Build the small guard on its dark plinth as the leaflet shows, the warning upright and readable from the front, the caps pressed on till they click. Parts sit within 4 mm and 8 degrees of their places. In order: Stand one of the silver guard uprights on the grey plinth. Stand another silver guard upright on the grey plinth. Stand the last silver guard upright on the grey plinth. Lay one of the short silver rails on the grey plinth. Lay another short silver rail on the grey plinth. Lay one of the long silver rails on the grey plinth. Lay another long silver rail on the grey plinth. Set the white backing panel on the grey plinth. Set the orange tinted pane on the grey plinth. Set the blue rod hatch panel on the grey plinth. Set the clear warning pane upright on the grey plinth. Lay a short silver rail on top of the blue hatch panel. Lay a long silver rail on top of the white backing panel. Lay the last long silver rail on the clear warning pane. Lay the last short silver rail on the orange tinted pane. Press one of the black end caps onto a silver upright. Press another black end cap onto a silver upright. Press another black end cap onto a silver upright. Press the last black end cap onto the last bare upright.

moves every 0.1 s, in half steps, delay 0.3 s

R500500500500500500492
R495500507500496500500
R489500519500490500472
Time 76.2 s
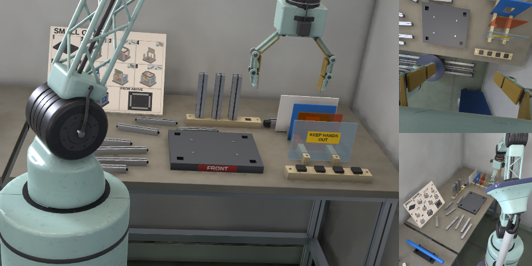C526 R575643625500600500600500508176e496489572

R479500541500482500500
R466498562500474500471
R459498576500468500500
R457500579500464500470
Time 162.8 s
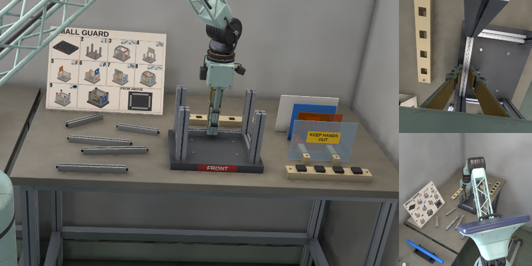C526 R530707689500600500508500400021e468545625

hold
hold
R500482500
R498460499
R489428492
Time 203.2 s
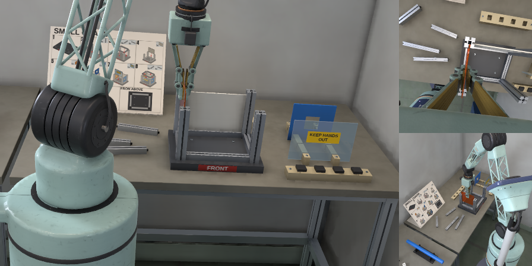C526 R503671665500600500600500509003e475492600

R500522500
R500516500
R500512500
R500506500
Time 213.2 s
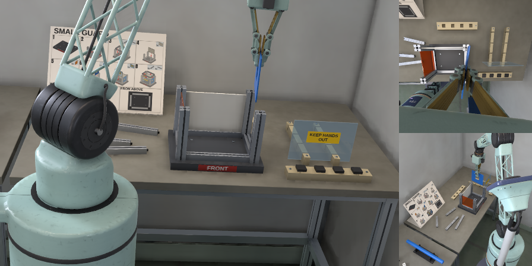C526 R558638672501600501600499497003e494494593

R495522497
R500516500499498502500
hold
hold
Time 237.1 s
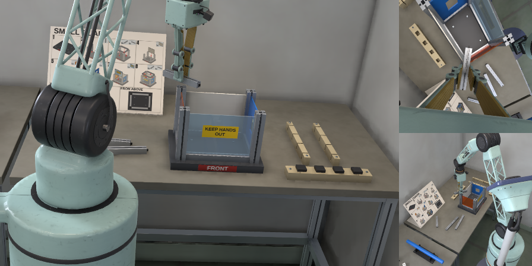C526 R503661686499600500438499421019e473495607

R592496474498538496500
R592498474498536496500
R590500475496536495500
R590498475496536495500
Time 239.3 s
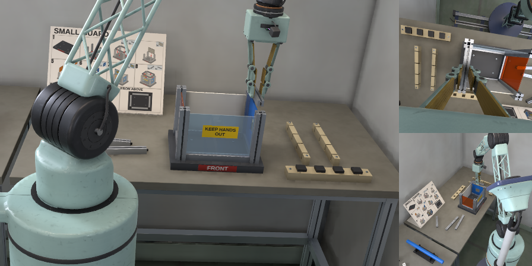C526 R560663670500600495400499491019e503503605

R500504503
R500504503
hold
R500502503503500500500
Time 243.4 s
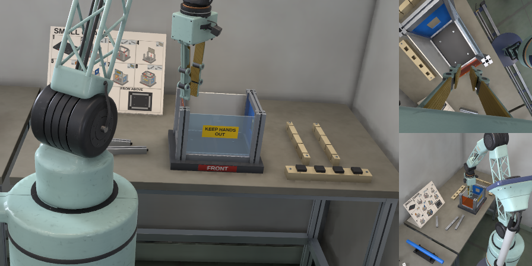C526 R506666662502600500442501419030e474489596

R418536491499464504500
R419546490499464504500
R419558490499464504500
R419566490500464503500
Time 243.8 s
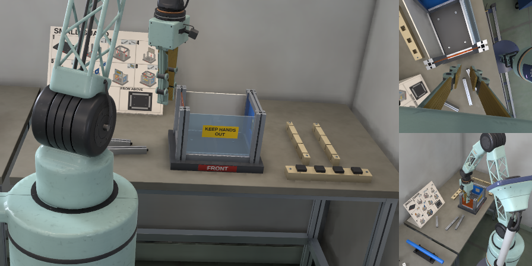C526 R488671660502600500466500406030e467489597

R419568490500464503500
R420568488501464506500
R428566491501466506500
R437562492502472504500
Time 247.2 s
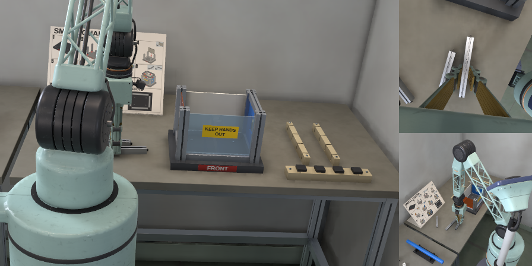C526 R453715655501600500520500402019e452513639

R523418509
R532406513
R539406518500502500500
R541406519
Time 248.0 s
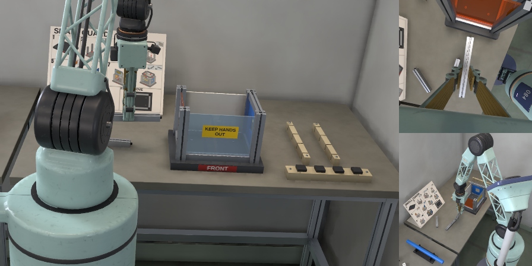C526 R463684660500600501519501402019e456494611

R571452530
R586472538498504496500
R595484539498504496500
R599492543501504496500
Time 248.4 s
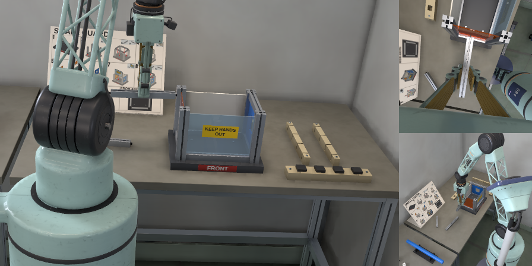C526 R472668663499600501517501402019e459487596

R601490541501504496500
R599488540500504493500
R599490543500504493500
R598492542501504491500
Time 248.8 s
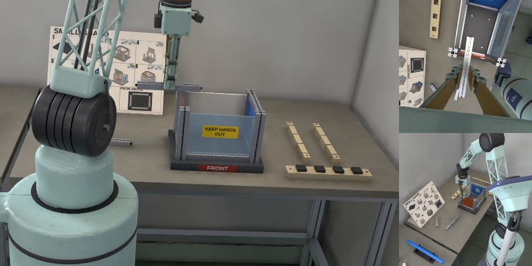C526 R494663673499600500514500401019e467490599

R598492542503504492500
R587494536502504494500
R576498531502504494500
R554510521
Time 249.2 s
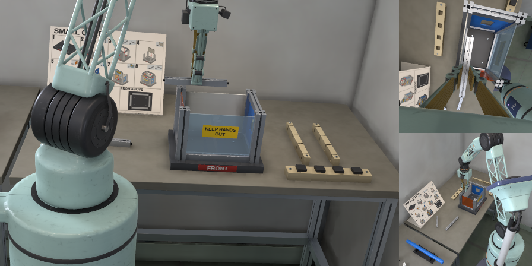C526 R515660682501600499511499401019e477494604

R532518513502502494500
R514520508
R504516501
hold
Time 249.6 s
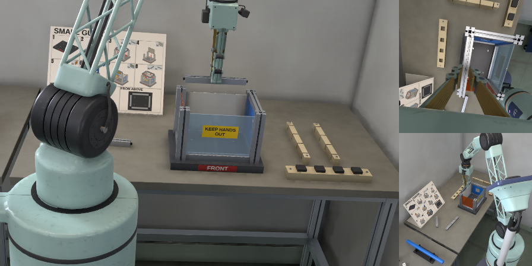C526 R529661688502600500509499400019e485498609

R500502500
hold
hold
hold
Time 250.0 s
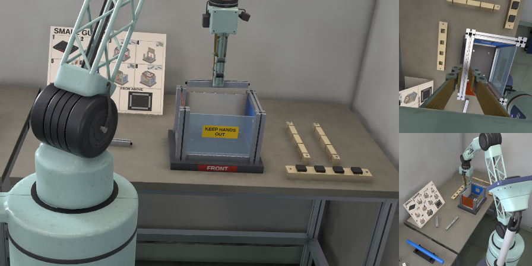C526 R530664688504600500509500400019e486500611

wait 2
R500502500499500502500
R502506501
R502508501
R500506500
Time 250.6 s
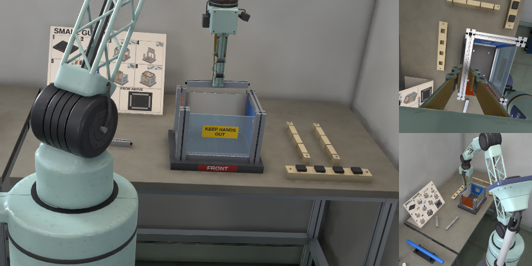C526 R530664688504600500509500400019e486500611

R498504499
R498504499
R497504500
hold
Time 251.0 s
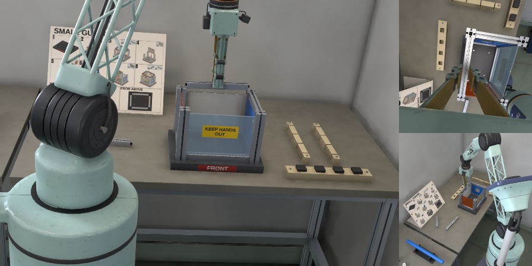C526 R530665688503600500509499400019e487501612

R500504500499500502500
R500506500499500504500
R502508501
R503508500500500503500
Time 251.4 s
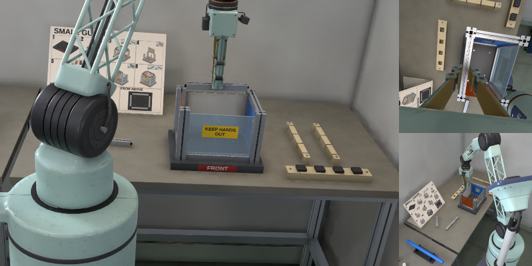C526 R530666688503600500509499400019e487501613

R501512498
R501516498
R500516500
R500514500
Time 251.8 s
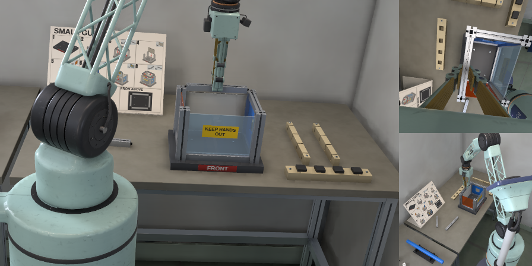C526 R530668688501600499509499400019e488502614

R500508500
R500504500500500500500
hold
hold
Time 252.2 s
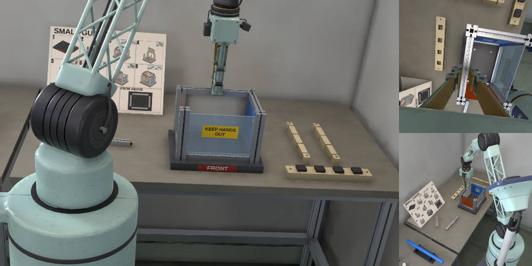C526 R530671688501600499509499400019e489503615

R500504500500500500511
hold
hold
hold
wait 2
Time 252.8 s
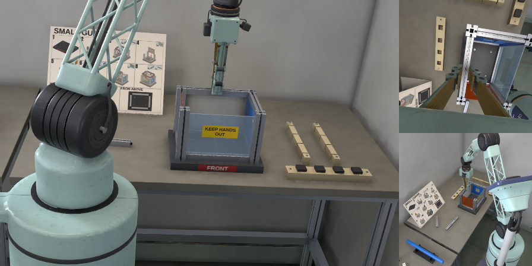C526 R530671689501600499509499400023e489503615

hold
R500484500
R498468499
R492454497
R481454496
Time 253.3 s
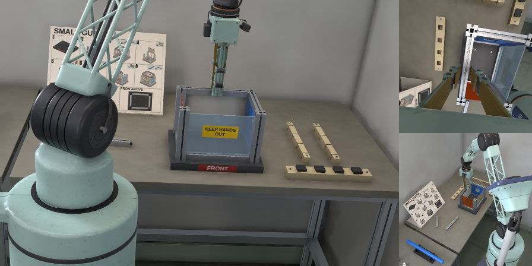C526 R530671688501600499509499400030e489504616

R459468493
R436486487499502502500
R414502484499502502500
R402506480499502502500
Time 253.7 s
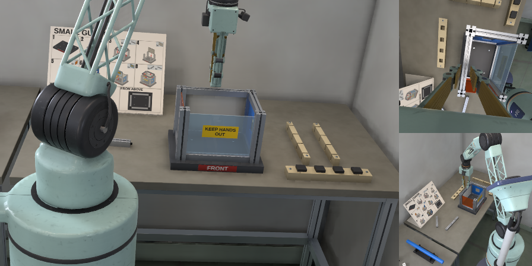C526 R527662688501600500508500400030e486500611

R396508478499502502500
R397512479499502502500
R397520477500504503500
R398528478
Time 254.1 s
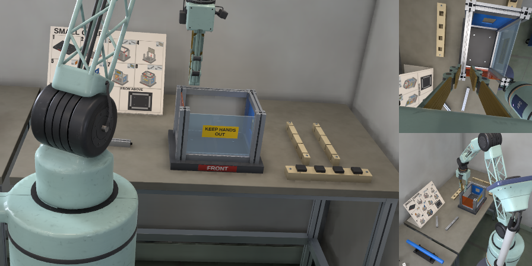C526 R508662684501600500507500400030e476495607

R402538480499502504500
R407546483
R411554481499502504500
R412558480499502504500
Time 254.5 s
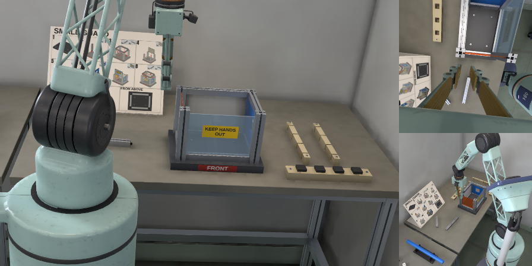C526 R486667679502600500505500400030e465492605

R413560481499502504500
R414562484499502504500
R415560482
R415560482501502506500
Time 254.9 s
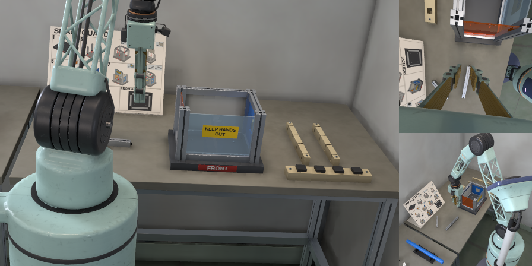C526 R467679675502600500503500400030e457494611

R419560483501504506500
R428556484
R450548492
R472540495
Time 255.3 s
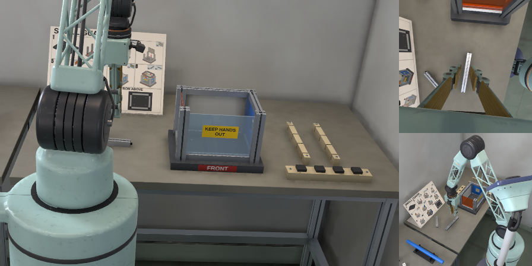C526 R448692671502600500501500400030e447499621

R490528498
R498518499
R500508500
hold
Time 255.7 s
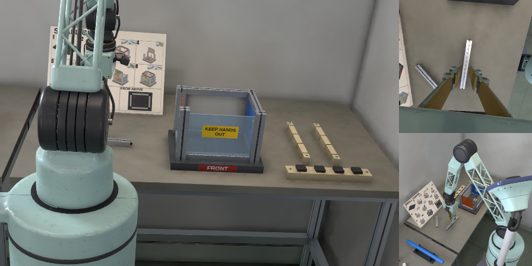C526 R439702669501600500501500400030e440505629

hold
hold
R500510500
R500522500
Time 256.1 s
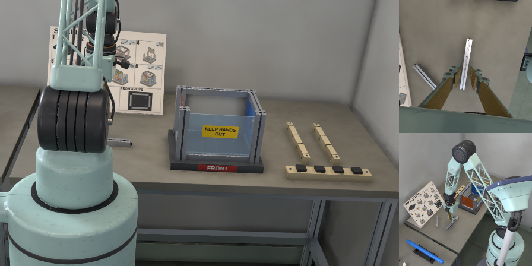C526 R439703669500600500501500400030e441507631

R499536502
R498542499
R500536500
R500528500
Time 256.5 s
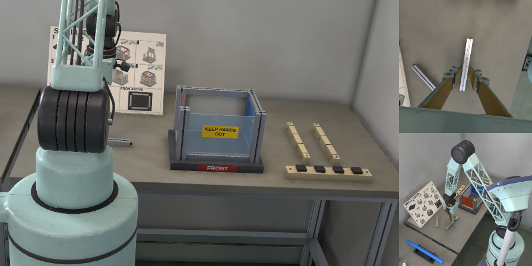C526 R439706669500600500501500400030e441508633

R500516500
R500510500
R500504500
R500502500
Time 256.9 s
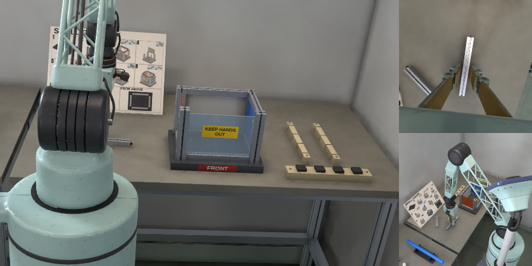C526 R439714669500600500501500400030e440514641

hold
R500500500501500498470
hold
hold
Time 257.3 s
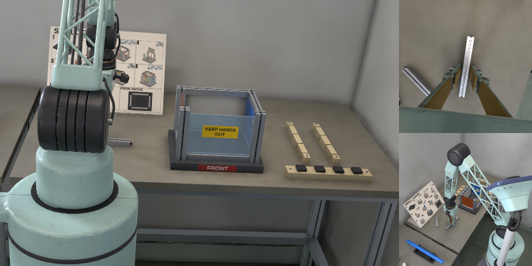C526 R439715669500600500501500400030e440515642

hold
hold
hold
hold
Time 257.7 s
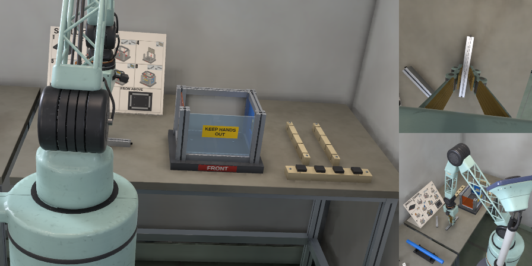C526 R439715669501600500501500400019e440515642

hold
R501482498
R506462499
R522438493
R540422491
R555412485
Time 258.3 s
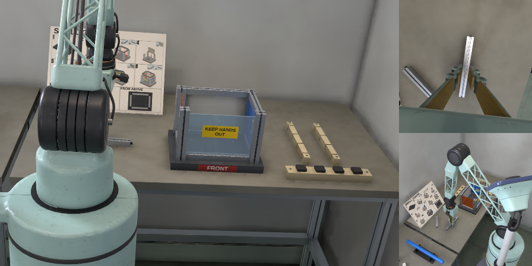C526 R439714669501600500501500400019e440514641

R563412483497498500500
R566416483
R568416484
R568418484498498496500
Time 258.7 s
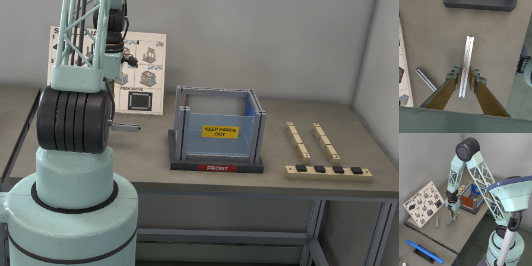C526 R446697667500600501501501400019e446502625

R573420483
R580430480498498496500
R588442479
R597458477498498496500
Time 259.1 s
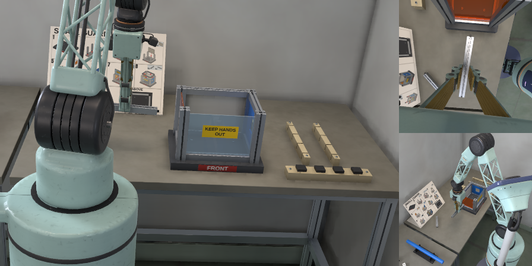C526 R461679664499600501503501400019e454491606

R603468475
R606480474496498495500
R607486472497498493500
R606490474497498493500
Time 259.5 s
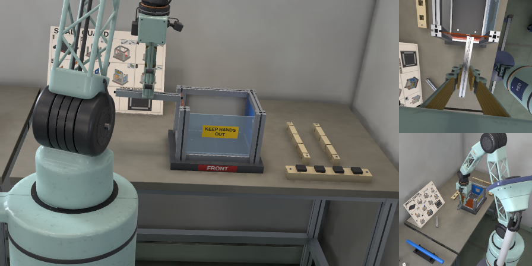C526 R479666659499600501504501400019e461486592

R607488472499498492500
R607490472497498490500
R607490472497498490500
R599492477497498493500
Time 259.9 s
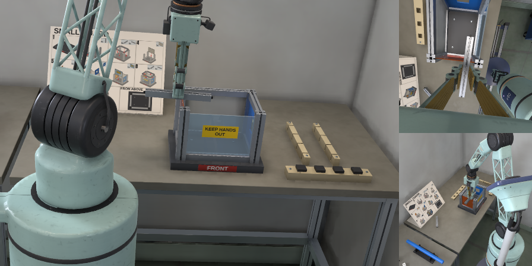C526 R502662654499600501506501400019e471485586

R583496480497498493500
R561508486
R536520491
R518520495
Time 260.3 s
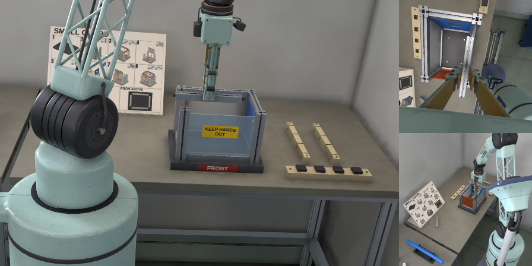C526 R524660648501600501508501400019e479486584

R507514497
R500508500
hold
R500500500
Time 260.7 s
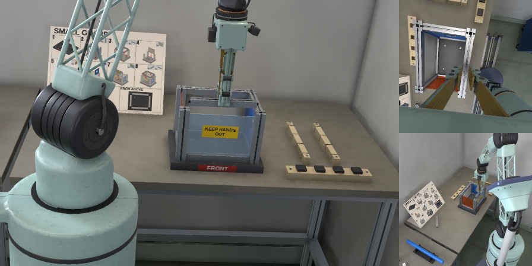C526 R533662646503600500508500400019e484488585

hold
hold
hold
hold
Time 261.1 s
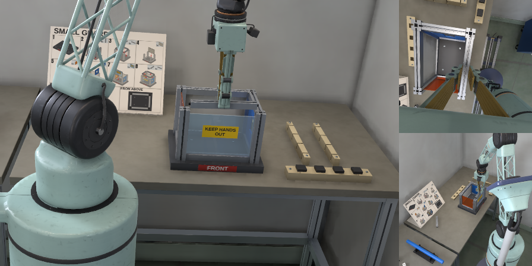C526 R533664646504600500508500400019e484488586

hold
R500502500
R500506500
R500508500
R500508500
R500506500
R498504499
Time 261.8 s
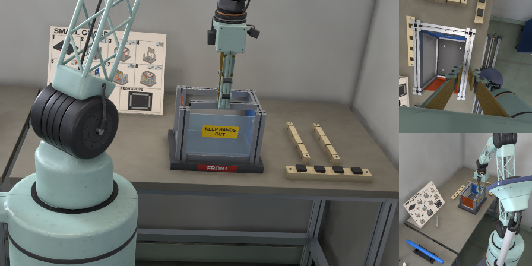C526 R533664646504600500508500400019e485488586

R498502499
R497502500
R499504502500500503500
R500506500
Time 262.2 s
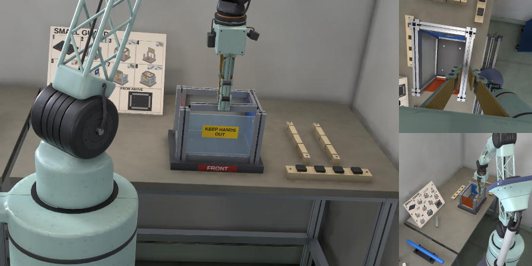C526 R533666646504600500508500400019e486489587

R503508500499500504500
R503508500
R502512501
R500516500
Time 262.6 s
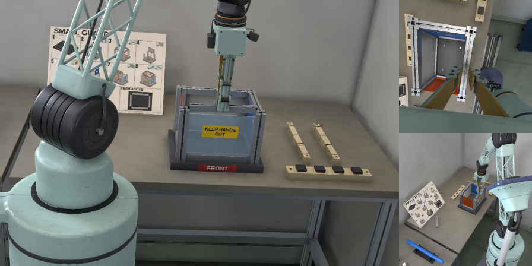C526 R533667646503600500508500400019e486489588

R500516500
R500514500
hold
R500504500500500500500
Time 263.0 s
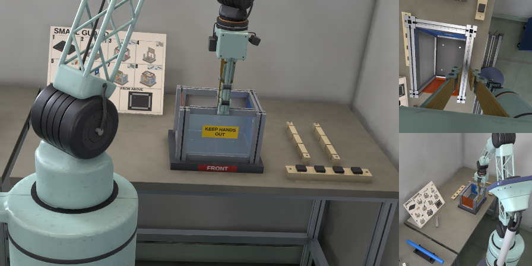C526 R533669646501600500508500400019e489491590

hold
hold
R500504500500500500511
hold
hold
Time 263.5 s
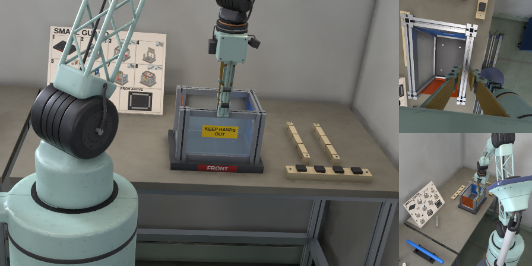C526 R533671646501600500508500400019e489491591

hold
hold
hold
R500482500
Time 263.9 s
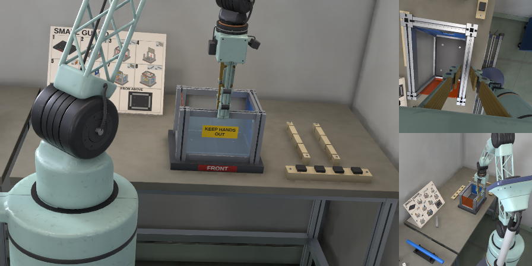C526 R533671646501600500508500400030e490492591

R500464500
R493450503500498500500
R481452509500496500500
R462472520500494500500
R444494531499490502500
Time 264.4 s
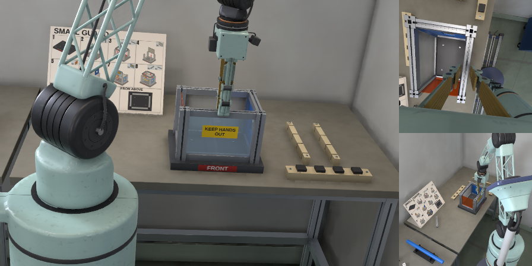C526 R533668646501600500508500400030e488490589

R423510544499486502500
R408514551499484502500
R400514552502484501500
R401516555502484504500
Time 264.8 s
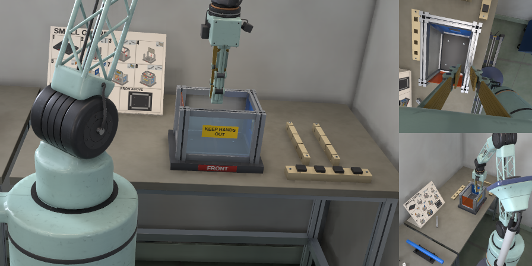C526 R526661650501600500513500401030e481487586

R401518550502484504500
R400522552502482504500
R401528550502482504500
R403532552501484506500
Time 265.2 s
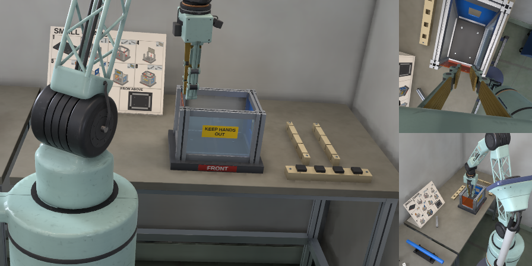C526 R505664661503600499525499403030e472488594

R406536551503484507500
R406538551504484505500
R407540550504484505500
R406542551503484507500
